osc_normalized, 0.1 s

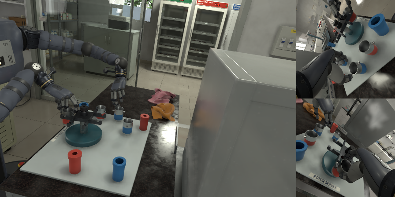R 450 -9 137, 18 1 -98, 98 10 18, 43, tips 15 18 124, 24 75 125, 6 77 125, -10 42 56, -22 42 51. L 614 219 123, 32 -2 -95, 6 100 0, 45, tips 15 -17 124, 24 -77 125, 6 -77 125, -10 -41 66, -21 -39 60. Camera 935 -724 599, -16 90 -40, 97 23 13

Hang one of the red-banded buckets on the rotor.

[0.000, 0.000, 0.000, 0.000, 0.000, 0.000, 0.42, -0.019, -0.127, 0.064, 0.010, 0.065, 0.023, 0.007, 0.064, 0.029, 0.000, 0.000, 0.000, 0.000, 0.000, 0.000, 0.001, -0.005, -0.038, 0.000, 0.000, 0.000, -0.18, -0.005, 0.056, -0.001, 0.000, -0.056, 0.000, 0.000, -0.056, 0.000, 0.000, 0.000, 0.000, 0.000, 0.000, 0.000]
